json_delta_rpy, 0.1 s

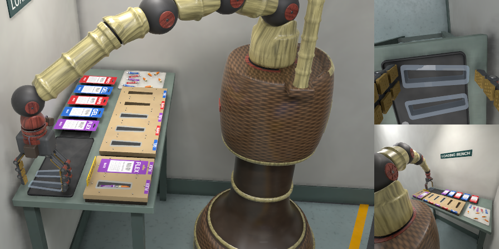R 734 426 23, -1 0 -100, 99 -12 -1, 114. Camera 339 1397 871, -1 -84 -54, -100 -1 3

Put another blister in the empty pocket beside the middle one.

{"arm": {"grip": 0.77}}
